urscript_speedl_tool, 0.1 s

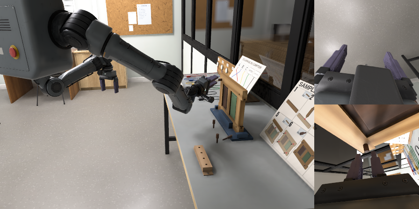R 296 374 1272, 75 -17 64, -7 94 33, 24. L -311 466 1445, 0 100 0, 87 0 -50, 94. Base. Camera 578, -1 37 93, 100 4 0

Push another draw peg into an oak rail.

speedl(in_tool([-0.002, 0.019, -0.116, -0.91, 0.00, 0.45]), a=5) # right
rq_move(180) # right
speedl(in_tool([0.000, 0.000, 0.000, 0.00, 0.00, 0.00]), a=5) # left
rq_move(0) # left
set_base([0.000, 0.000, 0.00])
